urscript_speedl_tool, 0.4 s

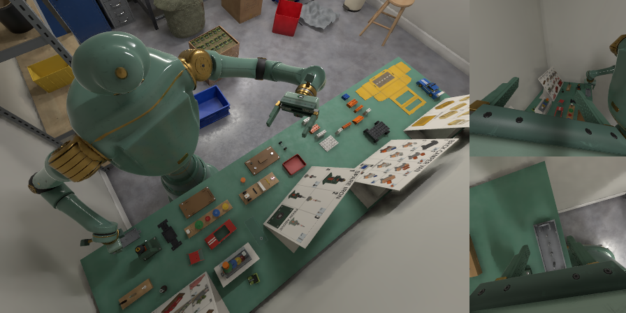R -517 1032 -4, -25 95 -18, -53 2 85, 74. L 174 572 332, -51 7 -86, -80 34 50, 110. Base. Camera 1092, 2 93 38, 100 -2 0

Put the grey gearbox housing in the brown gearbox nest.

speedl(in_tool([-0.001, 0.000, 0.006, 0.00, 0.00, 0.00]), a=5) # right
rq_move(84) # right
speedl(in_tool([0.000, 0.000, 0.000, 0.00, 0.00, 0.00]), a=5) # left
rq_move(0) # left
set_base([0.000, 0.000, 0.000])
